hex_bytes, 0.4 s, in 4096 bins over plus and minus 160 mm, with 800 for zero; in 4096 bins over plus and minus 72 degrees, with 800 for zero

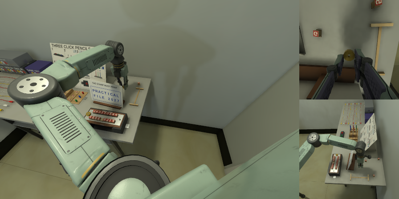R -176 475 547, 0 100 1, 98 1 -22, 23. Base. Camera 1338, 0 75 66, 100 0 0

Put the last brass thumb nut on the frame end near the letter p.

660AB65878027F6627FF4800800800
